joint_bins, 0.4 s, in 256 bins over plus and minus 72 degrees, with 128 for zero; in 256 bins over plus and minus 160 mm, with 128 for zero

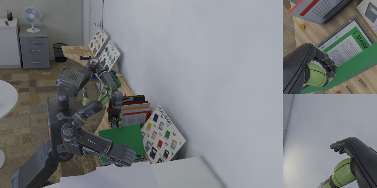R joints 101 44 28 136 70 -104 130, 140 -298 1511, 32 76 56, 75 -56 34, 96, tips 15 -12 123, 21 106 124, 4 106 125, -13 107 122, -28 104 102. L joints 128 29 -122 117 -62 59 -18, 385 41 996, 1 -70 -71, 1 -71 70, 0, tips 15 -40 124, 24 -52 125, 7 -52 125, -10 -42 56, -22 -42 51. Torso joints 392. Base. Camera -91 -1352 2117, 35 80 -50, 93 -34 10

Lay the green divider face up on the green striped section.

128 128 128 128 128 128 128 255 128 128 128 128 128 128 128 128 128 128 128 128 128 128 128 123 131 120 132 119 121 127 0 128 128 128 128 128 128 128 128 128 128 128 128 128 128 128 129 128 128 128
